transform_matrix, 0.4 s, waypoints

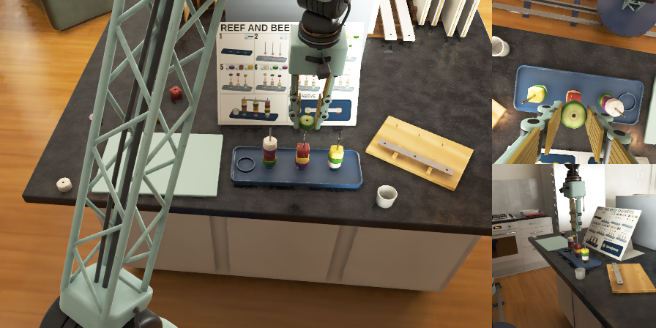R 637 -325 202, 0 1 -100, -3 100 1, 40. Camera -220 -251 1018, 65 6 -76, 9 -100 -1
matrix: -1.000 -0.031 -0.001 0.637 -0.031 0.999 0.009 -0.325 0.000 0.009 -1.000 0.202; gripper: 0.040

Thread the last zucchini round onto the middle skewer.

matrix: -0.999 -0.032 -0.001 0.637 -0.032 0.999 0.004 -0.325 0.001 0.004 -1.000 0.182; gripper: 0.037
